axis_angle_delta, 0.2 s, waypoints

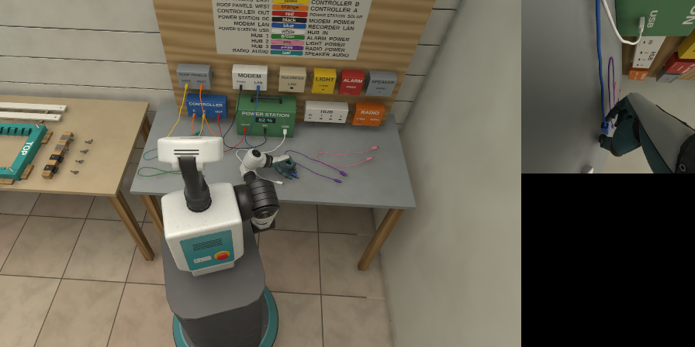R 384 -438 832, -57 -54 -62, 64 -77 8, 13, tips 13 27 124, 15 67 126, 6 43 74, -10 40 66, -22 39 59. Base. Camera -547 -23 2168, 58 -16 -80, -25 -97 1

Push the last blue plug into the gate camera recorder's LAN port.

position: -0.1 -0.1 -0.2; rotation: 0.79 -0.61 0.05 0.1; gripper: 0.7; thumb: 0.2 0.4 0.1; index: 0.0 -0.6 0.0; middle: 0.0 0.0 0.0; ring: 0.0 0.0 0.0; little: 0.0 0.0 0.0
base: 0.0 0.0 0.0
